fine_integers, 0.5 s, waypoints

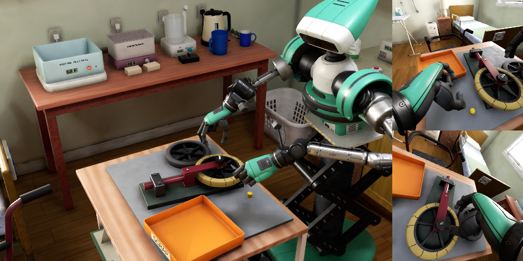R 537 20 180, 2 7 -100, 97 -24 1, 47, tips 15 16 124, 23 78 125, 6 78 125, -10 40 66, -21 39 59. L 498 208 147, 12 -57 -82, -99 -14 -5, 23, tips 16 -21 106, 16 -73 108, 6 -44 74, -10 -40 66, -22 -39 59. Base. Camera 1032 1345 1053, -26 -82 -50, -95 32 -2
53728,1966,17998,-24357,-19174,-956,4704,1513,1586,12439,2348,7759,12539,611,7820,12507,-1012,3992,6587,-2101,3945,5939,49784,20830,14705,20215,-17776,6886,2274,1603,-2079,10605,1644,-7344,10759,624,-4361,7413,-975,-4017,6593,-2151,-3931,5933,0,0,0

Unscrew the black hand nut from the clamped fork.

52479,3755,14082,-24302,-19795,-29,4755,1522,1587,12435,2360,7760,12549,691,7879,12513,-1034,4002,6580,-2134,3951,5925,51201,22250,16423,19965,-15056,8809,2240,1594,-2061,10605,1625,-7326,10751,625,-4362,7424,-985,-4010,6530,-2131,-3944,5941,-8,-1,-1
